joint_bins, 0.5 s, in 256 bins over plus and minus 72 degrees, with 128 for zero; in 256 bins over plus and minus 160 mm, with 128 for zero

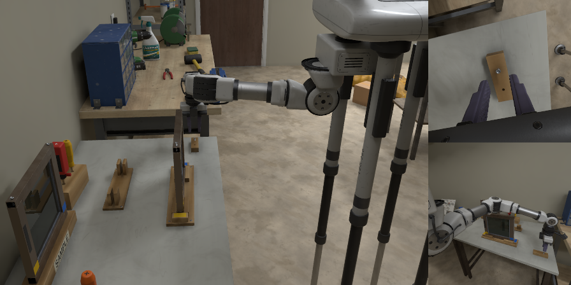R joints 4 94 105 85 84 76 3, 647 -404 79, -1 0 -100, -100 0 1, 30. Torso joints 671. Base. Camera 630 1258 852, -4 -89 -45, -100 5 -1

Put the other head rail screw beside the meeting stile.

129 127 129 127 129 127 128 69 128 128 128 128
